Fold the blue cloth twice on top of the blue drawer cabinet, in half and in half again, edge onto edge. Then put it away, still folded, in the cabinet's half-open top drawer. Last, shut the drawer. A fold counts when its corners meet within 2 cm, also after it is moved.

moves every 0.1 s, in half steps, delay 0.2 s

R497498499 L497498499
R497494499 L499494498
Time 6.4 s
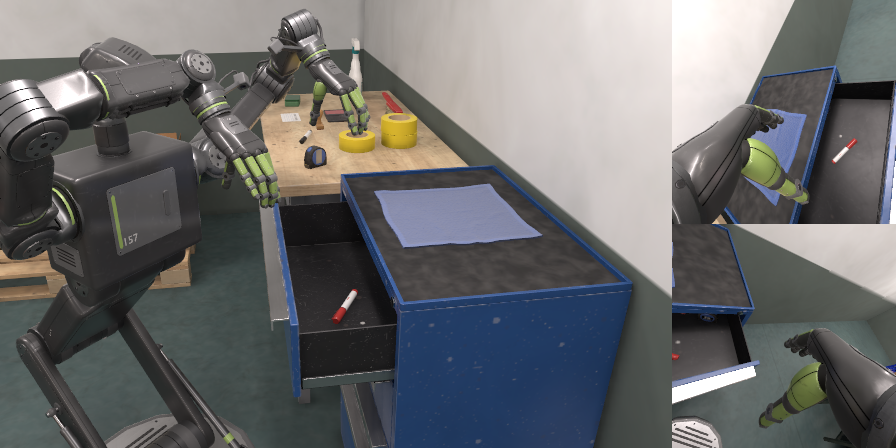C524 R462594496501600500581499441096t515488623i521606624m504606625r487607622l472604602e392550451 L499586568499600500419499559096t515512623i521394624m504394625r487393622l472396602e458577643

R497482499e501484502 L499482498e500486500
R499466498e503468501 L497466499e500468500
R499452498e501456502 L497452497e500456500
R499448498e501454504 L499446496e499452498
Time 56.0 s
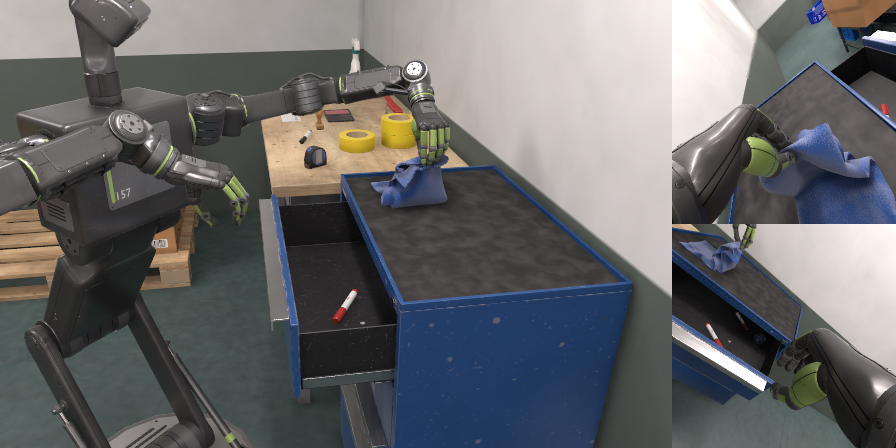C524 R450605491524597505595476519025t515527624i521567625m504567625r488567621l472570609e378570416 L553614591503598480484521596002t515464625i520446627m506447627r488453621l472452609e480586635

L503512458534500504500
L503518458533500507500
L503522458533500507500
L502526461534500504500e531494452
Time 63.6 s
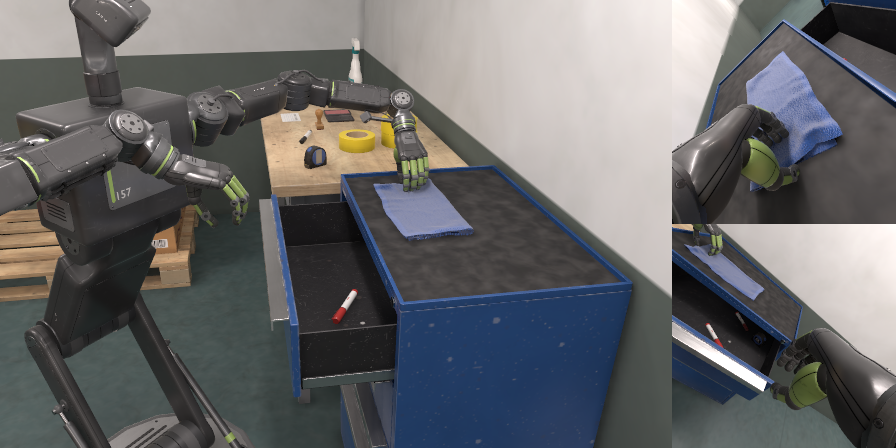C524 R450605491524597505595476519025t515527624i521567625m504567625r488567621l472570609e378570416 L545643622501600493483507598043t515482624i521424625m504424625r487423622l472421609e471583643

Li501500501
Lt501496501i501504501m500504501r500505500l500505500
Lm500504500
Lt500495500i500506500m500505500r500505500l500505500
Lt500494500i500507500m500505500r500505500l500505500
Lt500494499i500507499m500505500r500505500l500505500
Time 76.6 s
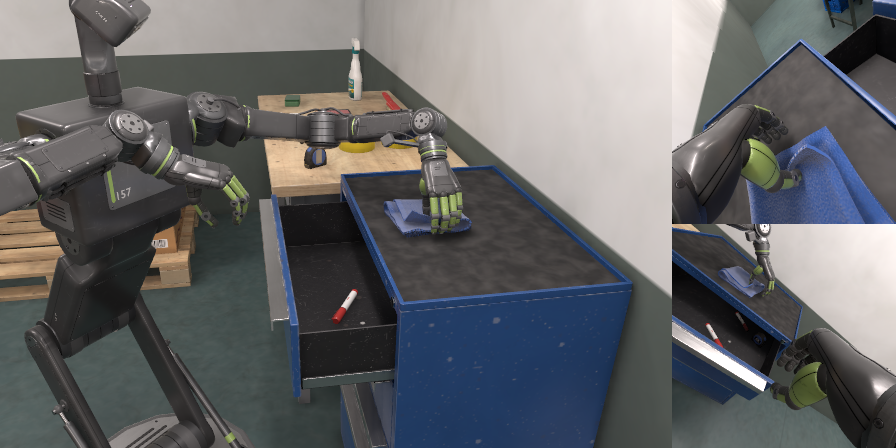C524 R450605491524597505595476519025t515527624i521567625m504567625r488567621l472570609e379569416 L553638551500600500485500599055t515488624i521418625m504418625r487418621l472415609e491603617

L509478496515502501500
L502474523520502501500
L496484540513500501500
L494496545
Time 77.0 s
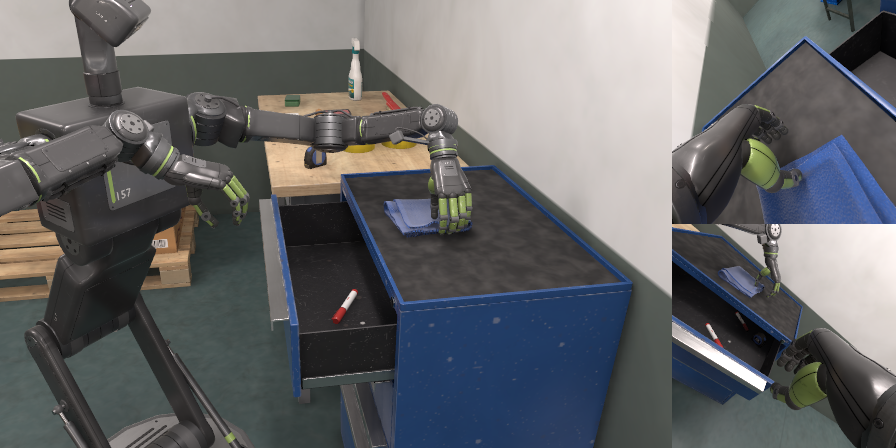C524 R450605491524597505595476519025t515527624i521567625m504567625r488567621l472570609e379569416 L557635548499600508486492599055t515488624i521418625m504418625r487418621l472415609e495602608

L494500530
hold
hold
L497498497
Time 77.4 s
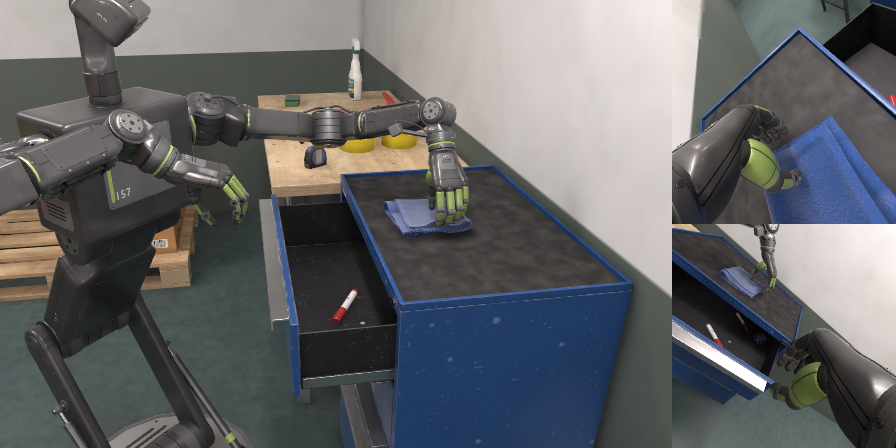C524 R450605491524597505595476519025t515527624i521567625m504567625r488567621l472570609e379569416 L556634556498599512485488598055t515488624i521418625m504418625r487418621l472415609e494600611

hold
L494498496497500499500
L490498480490500497500
L489502466484500498500e496506506
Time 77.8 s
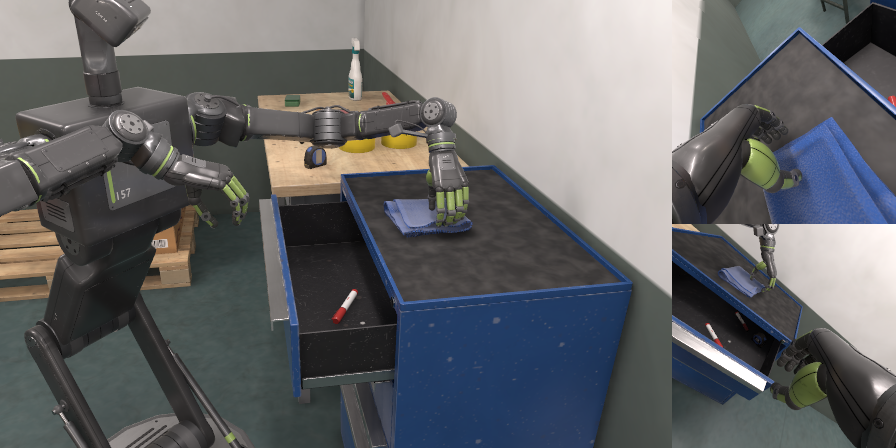C524 R450605491524597505595476519025t515527624i521567625m504567625r488567621l472570609e379569416 L556634555498599512486488598055t515488624i521418625m504418625r487418621l472415609e495600611

L488510464484498498500
L489516472489498498500
L492522484493500498500
L496524495
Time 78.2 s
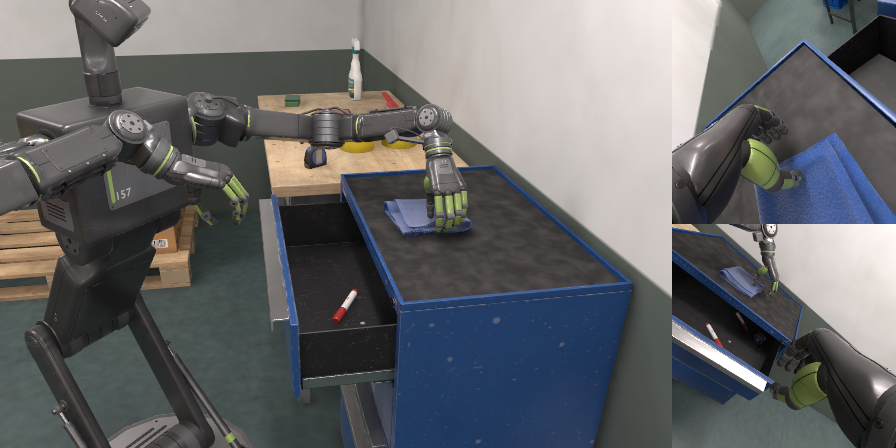C524 R450605491524597505595476519025t515527624i521567625m504567625r488567621l472570609e379569416 L554636548500600502485498599055t515488624i521418625m504418625r487418621l472415609e493601613

L497514499
hold
L497498499
hold
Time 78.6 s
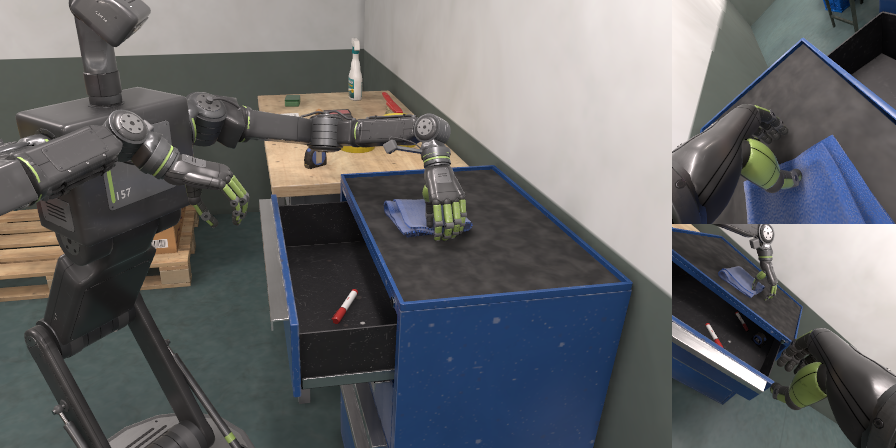C524 R450605491524597505595476519025t515527624i521567625m504567625r488567621l472570609e379569416 L554640547500600500485500599055t515488624i521418625m504418625r487418621l472415609e493604613

L498494501
L500478506504500500500
L503464514509500501500
L507474529513500501500
L509494541516500502500
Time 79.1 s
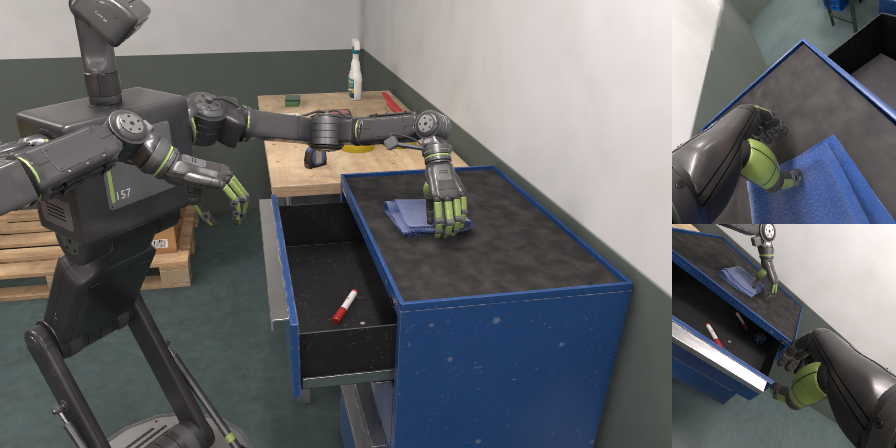C524 R450605491524597505595476519025t515527624i521567625m504567625r488567621l472570609e379569416 L555638548500600502485498599055t515488624i521418625m504418625r487418621l472415609e493603613

L508512533513500501500
L504524516
L500532504
L496528500
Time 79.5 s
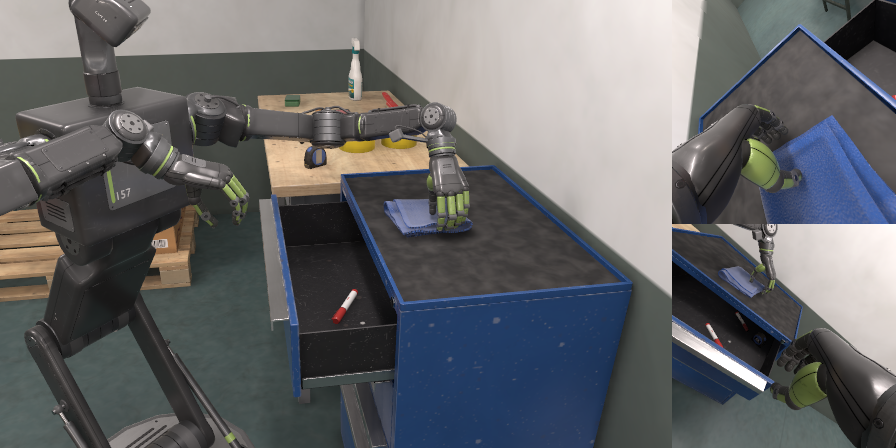C524 R450605491524597505595476519025t515527624i521567625m504567625r488567621l472570609e379569416 L557638555498599512485488598055t515488624i521418625m504418625r487418621l472415609e494600612

L496516500
hold
hold
hold
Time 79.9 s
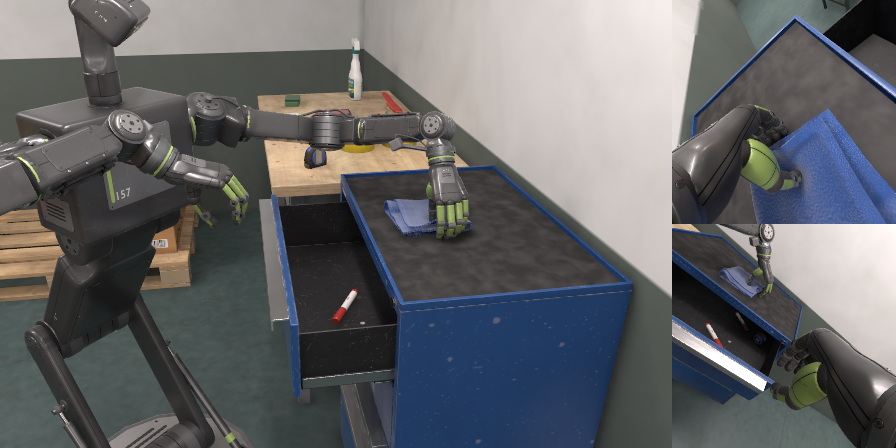C524 R450605491524597505595476519025t515527624i521567625m504567625r488567621l472570609e379569416 L557642555499599512485488598055t515489624i521418625m504418625r487418621l472415609e494602612

L498504501503500501500t500494500i500505500m500505500r500505500l500506500
L497504503
L496504506504500500500m500505500r500505500l500506500
L496504506504500500500i500505500m500505500r500505500l500506500
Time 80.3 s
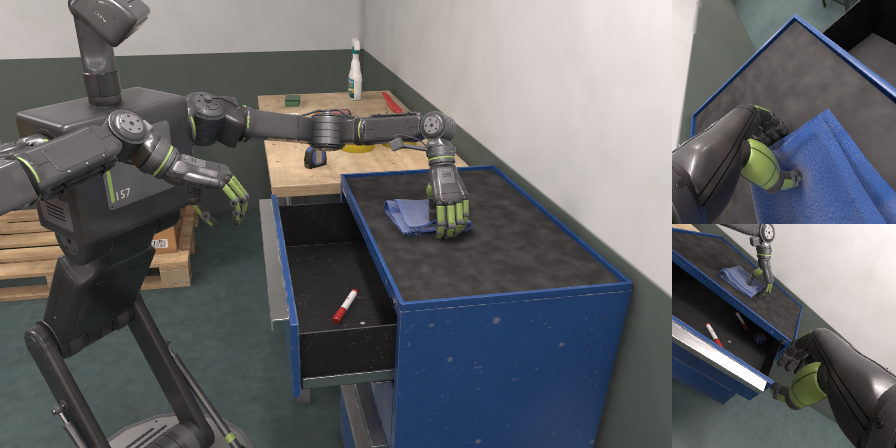C524 R450605491524597505595476519025t515527624i521567625m504567625r488567621l472570609e379569416 L557642555498599513485487598052t515488624i521419625m504421625r487420621l472419609e494602611

L496504506504500500500t500496500m500505500r500505500l500506500
L496506506505500502500t501496500i500505500m500505500r500505500l500506500
L497506508t501501500i500504500m500505500r500505500l501506500
L497506508504500500500i500504500m500505500r500505500l501505500
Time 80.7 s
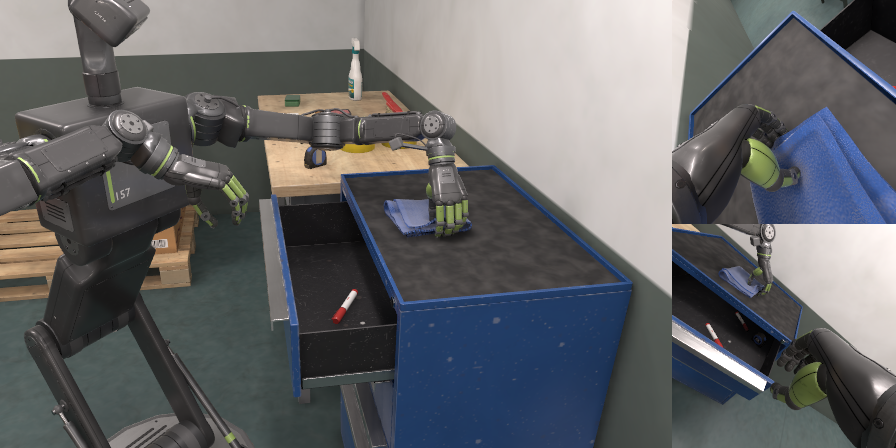C524 R450605491524597505595476519025t515527624i521567625m504567625r488567621l472570609e379569416 L557642557498599516485484598043t514484624i521424625m504427625r487426621l472426609e494602611

L497506510506500500500i500504500m500505500r500505500l500505500
L495506510507500502500i500504500m500505500r500505500l500505500
Li500504500m500505500r500505500l500505500
L497506510507500502500i500504500m500505500r500505500l500505500
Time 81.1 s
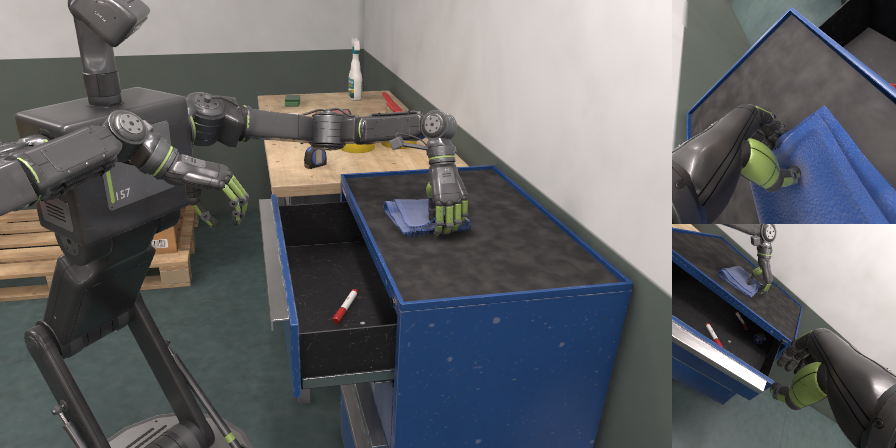C524 R450605491524597505595476519025t515527624i521567625m504567625r488567621l472570609e379569416 L557642557498598518485482597039t515484624i521427625m504433625r487433621l472433609e494602611

L495506510m500505500r500505500l500505500
L495506510506500500500i500503500m500505500r500505500l500505500
L497506510506500500500i500503500m500505500r500505500l500505500
L497506510507500502500i500503501m500505500r500505500l500505500
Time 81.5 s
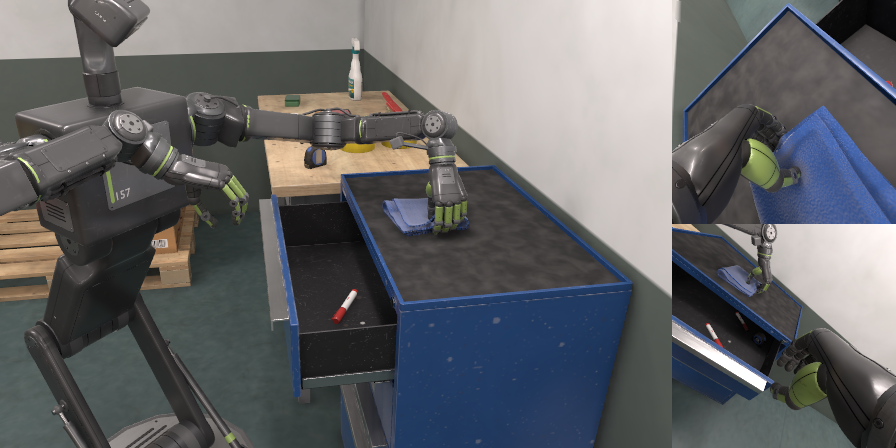C524 R450605491524597505595476519025t515527624i521567625m504567625r488567621l472570609e379569416 L556642558497598521486479597034t515485624i521432625m504439625r487439622l472440609e495601610

L497506510i500502501m500505500r500505500l500505500
L495506510507500502500i500503501m500505500r500505500l500505500
L496508512i500504500m500505500r500505500l500505500
L497508510506500500500i500505500m500505500r500506500l501504500
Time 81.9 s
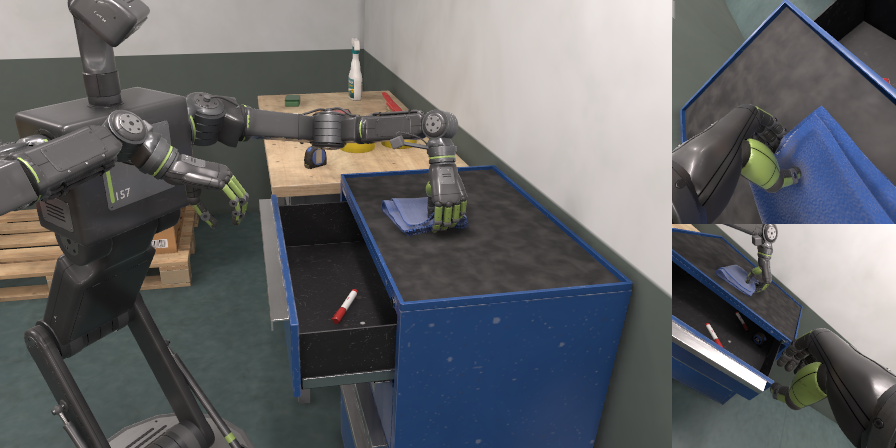C524 R450605491524597505595476519025t515527624i521567625m504567625r488567621l472570609e379569416 L556642559496597524486476596030t515485624i521436625m504445625r487445622l472446609e495601610

Li500504500m500506499r500506500
L496502506i500503501m500505500
L497482508498500501500i500503501m500503500l500501500
L495462508496500500500i500504500
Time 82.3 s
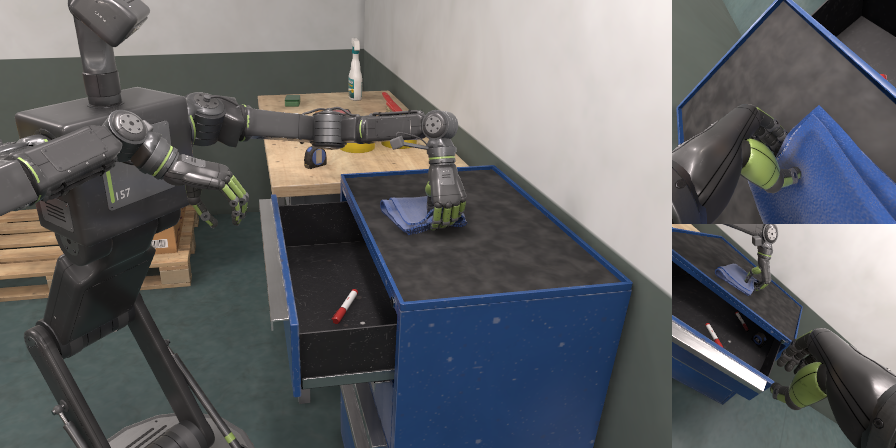C524 R450605491524597505595476519025t515527624i521567625m504567625r488567621l472570609e379569416 L556643560496596527486473595023t515486624i521442625m504452625r487452622l473450609e495601610

L497448508493500498500i500507500
L496442506491500499500i500506499
L493444505491500499500i500507499
L493444503493500498500t500485499m500502499
